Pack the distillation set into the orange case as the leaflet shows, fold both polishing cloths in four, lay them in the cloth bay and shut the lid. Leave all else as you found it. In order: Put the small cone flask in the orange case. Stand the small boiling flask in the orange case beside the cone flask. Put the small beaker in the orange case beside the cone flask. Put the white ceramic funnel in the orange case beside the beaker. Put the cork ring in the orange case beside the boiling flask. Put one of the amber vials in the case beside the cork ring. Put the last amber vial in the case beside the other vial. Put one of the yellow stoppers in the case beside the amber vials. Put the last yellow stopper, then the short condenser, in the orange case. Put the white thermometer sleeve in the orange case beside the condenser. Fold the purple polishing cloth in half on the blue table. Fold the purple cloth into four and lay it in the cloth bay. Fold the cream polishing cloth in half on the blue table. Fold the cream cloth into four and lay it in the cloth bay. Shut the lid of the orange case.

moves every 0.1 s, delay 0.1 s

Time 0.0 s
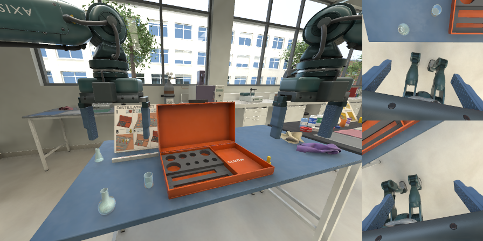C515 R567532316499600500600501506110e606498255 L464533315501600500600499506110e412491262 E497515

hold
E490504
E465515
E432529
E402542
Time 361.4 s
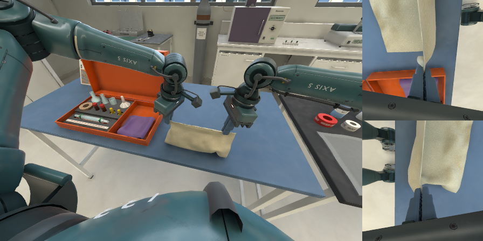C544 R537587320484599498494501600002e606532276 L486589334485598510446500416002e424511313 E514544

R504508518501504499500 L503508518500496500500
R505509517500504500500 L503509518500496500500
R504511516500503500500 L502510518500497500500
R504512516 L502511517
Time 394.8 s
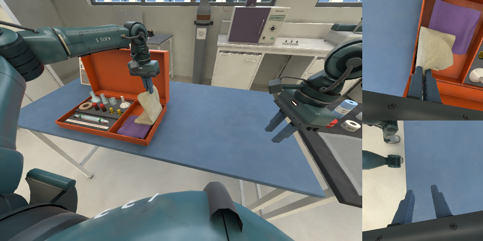C544 R566574306485599501500499600031e625529251 L464576368506600499403506525004e411521312 E514544

L485481504
L485482504
L485482504
L485482504
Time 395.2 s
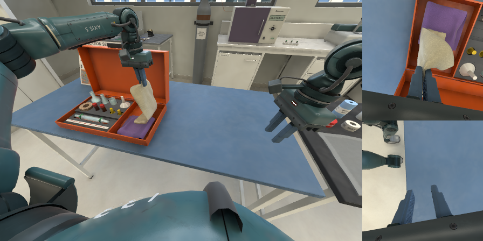C544 R566575306485599501500499600031e625529251 L457568370506600498403506525004e409519310 E514544

L484483504
L483484504
L483484504
L483484504
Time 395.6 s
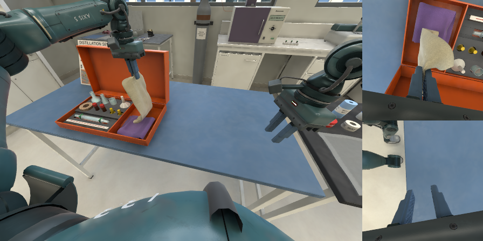C544 R566575306485599501500499600031e625529251 L451561372506600499403506525004e408517309 E514544

L482485505
L481486505
L481487505
L482487505
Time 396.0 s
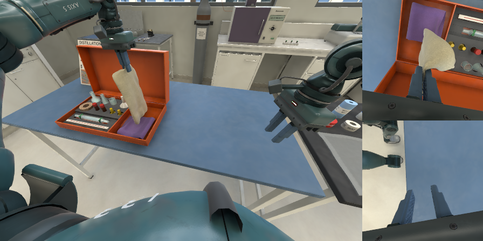C544 R566575306485599501500499600031e625529251 L443554373506600499403506525004e408516308 E514544

L486490504
L490493502
L495496501
hold
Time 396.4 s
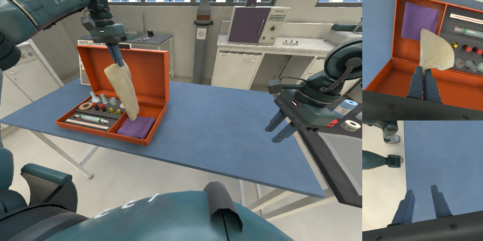C544 R566575306485599501500499600031e625529251 L437550375506600499403506525004e408515308 E514544

hold
hold
hold
hold
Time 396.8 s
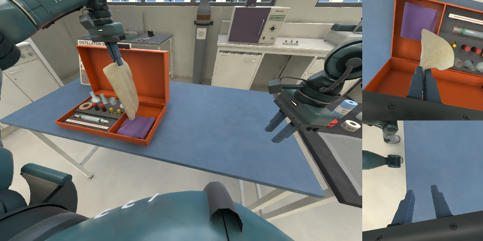C544 R566575306485599501500499600031e625529251 L436549375506600499403506525004e408514308 E514544

hold
hold
hold
hold
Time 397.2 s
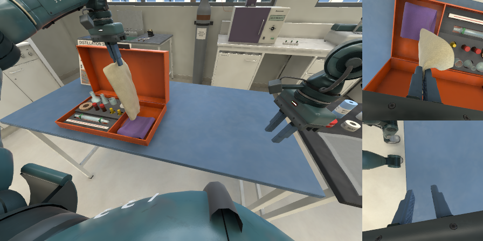C544 R566575306485599501500499600031e625529251 L436549375506600499403506525004e408514308 E514544

hold
hold
hold
hold
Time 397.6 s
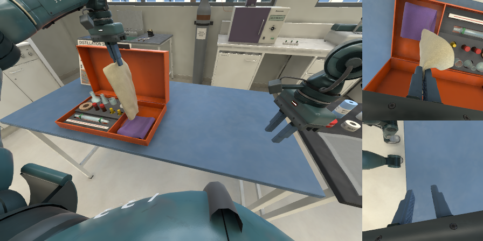C544 R566575306485599501500499600031e625529251 L436549375506600499403506525004e408514308 E514544

hold
L497501501499500500500
L493501502
L489501503
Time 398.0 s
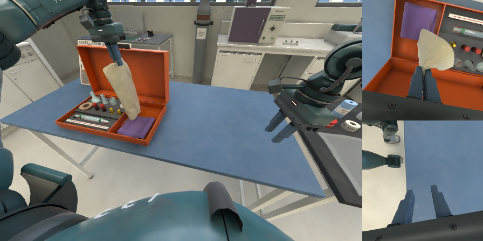C544 R566575306485599501500499600031e625529252 L436549375506600498403506525004e408514308 E514544

L486501504
L486502504
L486502504
L486501504
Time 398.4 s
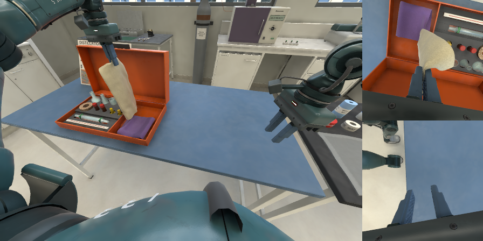C544 R566575306485599501500499600031e625529251 L431550377506600498403506525004e408515308 E514544

L487502503
L492504502
L498507500
L504507499
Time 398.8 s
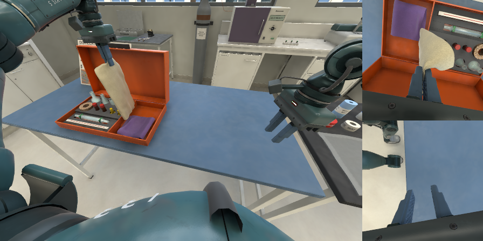C544 R566575306485599501500499600031e625529251 L426551378506600498403506525004e408516308 E514544

L507506499
L510506498
L512506497
L514505496
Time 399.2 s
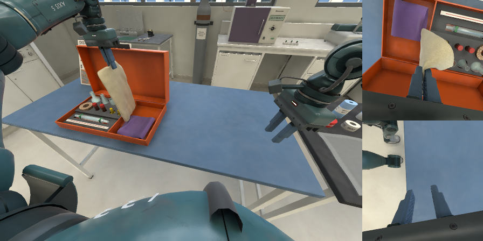C544 R566575306485599501500499600031e625529251 L428554378506600498403506525004e407517308 E514544

L515505496
L515505496
L515505496
L515506496e500498498
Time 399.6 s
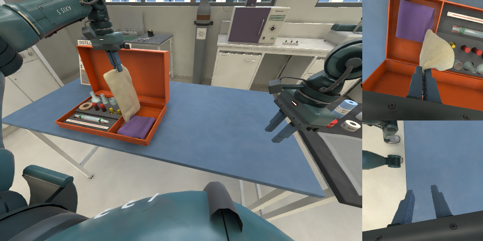C544 R566575306485599501500499600031e625529251 L434556376506600498403506525004e406518308 E514544

L515507496
L515507496
L516508496
L516508496
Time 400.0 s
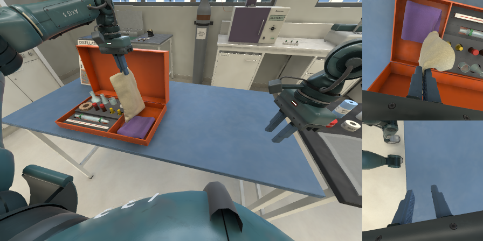C544 R566574306485599501500499600031e625529252 L441559374506600498403506525004e406517308 E514544

L516508496
L516509496
L515509496
L515509496
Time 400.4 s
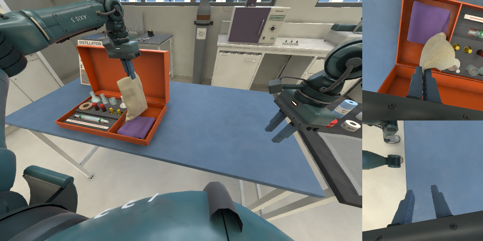C544 R566574306485599501500499600031e625529251 L448563372506600498403506525004e407518309 E514544

L515510496
L515511497
L514511497
L514511496
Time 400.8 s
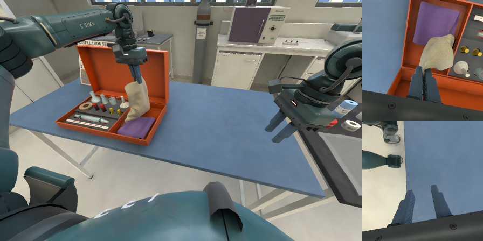C544 R566574306485599501500499600031e625529251 L454567371506600498403506525004e409520310 E514544

L513511496
L513512496
L513512497
L510510498
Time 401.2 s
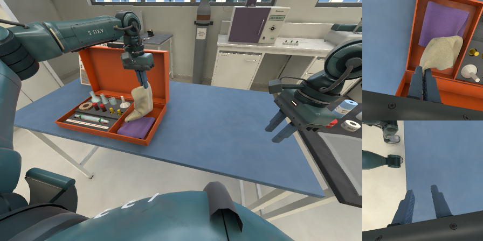C544 R566574306485599501500499600031e625529251 L460572369506600498403506525004e410521311 E514544

L507506499
L503503499
L501501499
hold
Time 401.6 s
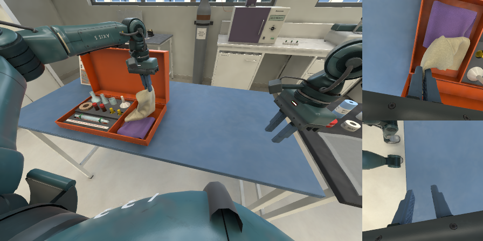C544 R566574306485599501500499600031e625529251 L463575369506600498403507525004e411522312 E514544

hold
hold
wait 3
L503501499501500500500
L507503498
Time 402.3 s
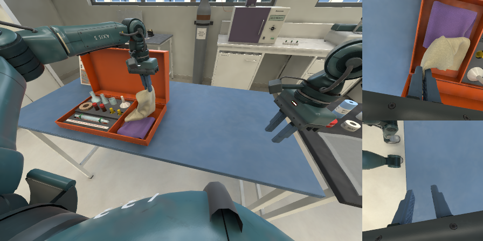C544 R566574306485599501500499600031e625529251 L463575368506600498403507525004e411522312 E514544

L511505497
L513506497
L514506497
L514506497
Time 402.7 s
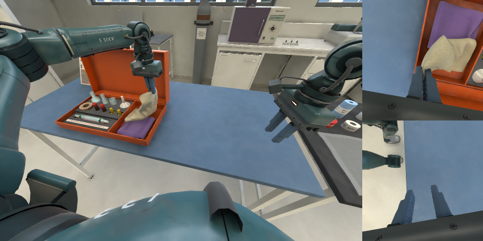C544 R566574306485599501500499600031e625529251 L468577367506600498403506525004e412522313 E514544

L512509497
L509512498501500501500
L503514499
L498515500500500500500
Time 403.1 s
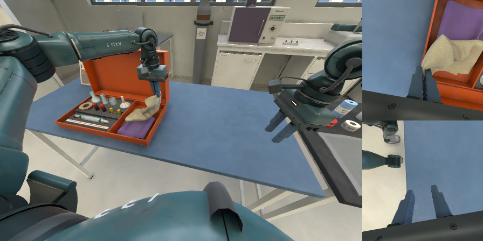C544 R566574306485599501500499600031e625529251 L472580366506600499403506525004e415523314 E514544

L494514502
L491512503e496502499
L492509502
L494505501
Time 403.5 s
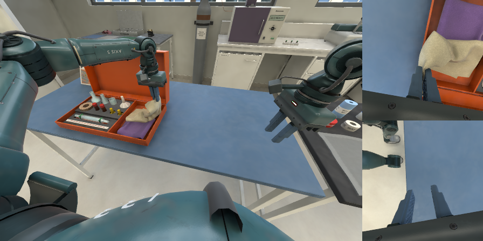C544 R566575306485599501500499600031e625529251 L470587367506600499403506525004e414526314 E514544

L497503500
hold
hold
hold
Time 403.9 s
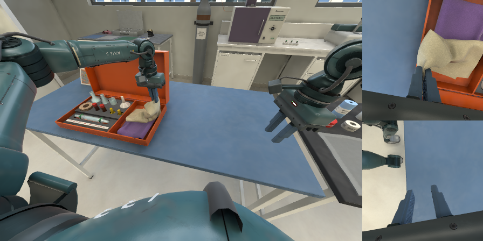C544 R566575306485599501500499600031e625529251 L469588367506600499403506525004e413526314 E514544

hold
hold
L503499500501500503500
L506499499502500506500
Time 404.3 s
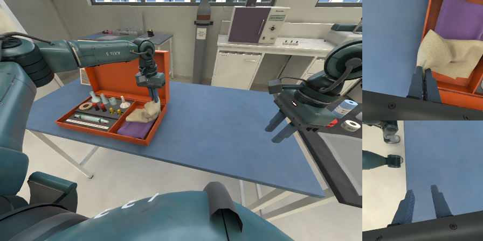C544 R566575306485599501500499600031e625529251 L469588367505600499403505525004e413526314 E514544

L509498497502500509500
L510498496503500511500
L511498497503500512500
L512498497503500512500
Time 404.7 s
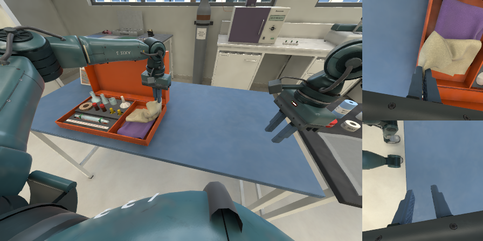C544 R566575306485599501500499600031e625529251 L472587366491600503404491525004e419523316 E514544

L511499497503500512500
L511501496504500512500
L511503496504499512500
L512505497503500512500
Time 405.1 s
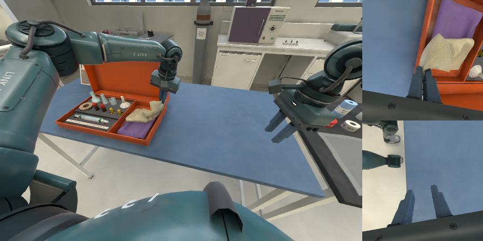C544 R566575306485599501500499600031e625529252 L477588364474596507407473524004e429521318 E514544

L511508497503500512500
L510510497503500513500
L510510497503500512500
L510510497503500511500
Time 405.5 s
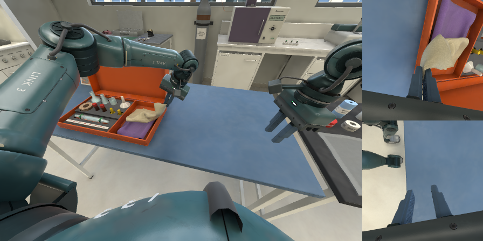C544 R566575306485599501500499600031e625529252 L482591363457590511413456523004e441521320 E514544

L510513498503500511500
L510515498503500511500
L508513498503500508500
L505509498502500506500
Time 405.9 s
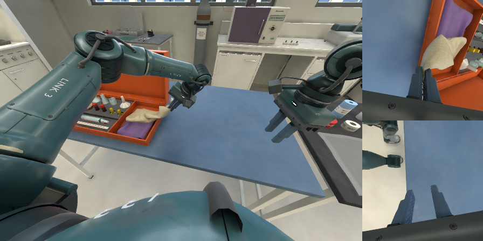C544 R566575306485599501500499600031e625529251 L486597362443581514421442521004e453525320 E514544

L503504499
hold
hold
hold
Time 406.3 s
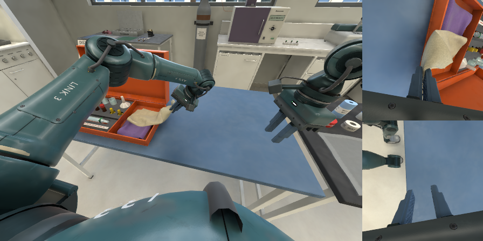C544 R566575306485599501500499600031e625529251 L487598361441579515424439520004e458528320 E514544

hold
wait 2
L496498501500500498500
L492496502499500495500
L489494503498500493500
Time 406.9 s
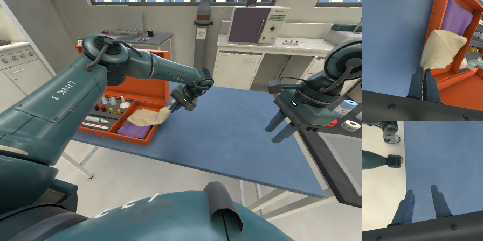C544 R566575306485599501500499600031e625529251 L486598362442580515422440520004e456527320 E514544

L486493504497500491500
L485491504497500490500
L484491504497500490500
L485493504497500490500
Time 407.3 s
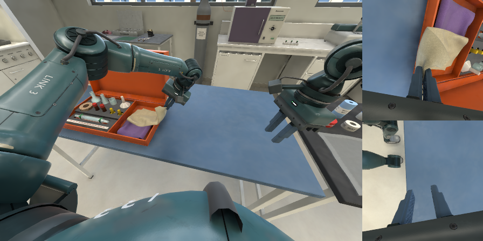C544 R566575306485599501500499600031e625529251 L480594363453588512415452522004e445524320 E514544

L485493504497500489500
L484494504497500488500
L484495504497500488500
L483496504497500488500
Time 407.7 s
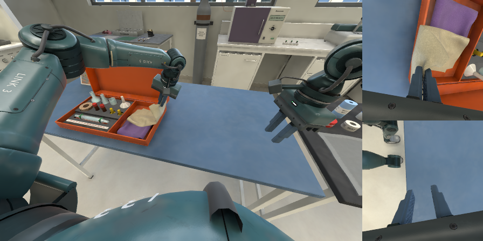C544 R566575306485599501500499600031e625529251 L474591365468595509409467524004e432522319 E514544

L484496504496500488500
L483497505497500489500e476501493
L483499505497500491500
L482501504498500492500
